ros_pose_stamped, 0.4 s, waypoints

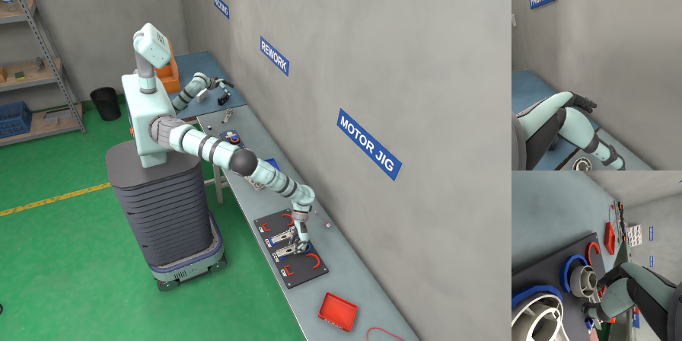R 368 -654 33, -52 -1 -86, 0 -100 1, 14, tips 13 21 104, 12 57 105, 6 38 55. L 493 328 161, 68 -40 -61, -51 -86 0, 81, tips 13 10 103, 18 -89 104, 3 -90 105. Base. Camera -24 -1186 1080, 29 65 -70, 91 -41 0
right_pose: {position: {x: 0.3676, y: -0.6545, z: 0.0334}, orientation: {x: 0.963, y: -0.001, z: -0.269, w: 0.004}}
right_gripper: {position: 0.0136}
right_thumb: {thumb_x: 0.0130, thumb_y: 0.0213, thumb_z: 0.1043}
right_index: {index_x: 0.0122, index_y: 0.0574, index_z: 0.1052}
right_middle: {middle_x: 0.0056, middle_y: 0.0376, middle_z: 0.0547}
left_pose: {position: {x: 0.4927, y: 0.3277, z: 0.1614}, orientation: {x: 0.866, y: -0.236, z: 0.425, w: 0.113}}
left_gripper: {position: 0.0806}
left_thumb: {thumb_x: 0.0127, thumb_y: 0.0103, thumb_z: 0.1033}
left_index: {index_x: 0.0178, index_y: -0.0890, index_z: 0.1043}
left_middle: {middle_x: 0.0034, middle_y: -0.0895, middle_z: 0.1052}
base: {forward: 0.0000, left: 0.0000, turn_left: 0.000}

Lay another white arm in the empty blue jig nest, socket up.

right_pose: {position: {x: 0.3811, y: -0.6541, z: 0.0302}, orientation: {x: 0.967, y: -0.002, z: -0.254, w: 0.005}}
right_gripper: {position: 0.0003}
right_thumb: {thumb_x: 0.0133, thumb_y: 0.0288, thumb_z: 0.1025}
right_index: {index_x: 0.0137, index_y: 0.0494, index_z: 0.1035}
right_middle: {middle_x: 0.0056, middle_y: 0.0377, middle_z: 0.0544}
left_pose: {position: {x: 0.4924, y: 0.3275, z: 0.1616}, orientation: {x: 0.866, y: -0.236, z: 0.425, w: 0.114}}
left_thumb: {thumb_x: 0.0127, thumb_y: 0.0102, thumb_z: 0.1033}
left_middle: {middle_x: 0.0034, middle_y: -0.0894, middle_z: 0.1053}
base: {forward: 0.0000, left: 0.0001, turn_left: 0.000}
